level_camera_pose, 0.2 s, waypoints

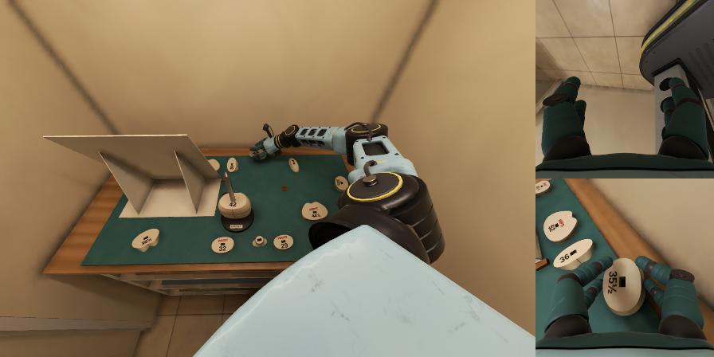R -52 573 649, -72 61 32, 50 14 86, 28, tips 19 -23 130, 19 22 129, -19 36 131, -19 -38 131. L -109 974 -375, 39 90 -21, 8 19 98, 112, tips 19 66 131, 19 -66 131, -19 -66 131, -19 66 131. Base. Head -46 50. Camera 1479, 0 77 64, 100 0 0
R487643412428561532550514586028t500500500i500500500m500500500r500500500 L473743156539590479508519598112t500500500i500500500m500500500r500500500 B500500500 E500500

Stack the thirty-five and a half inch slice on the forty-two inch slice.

R487639412428562532550514586028m500491499r500509499 L473743156538590480508519598112 B500501500 E501500
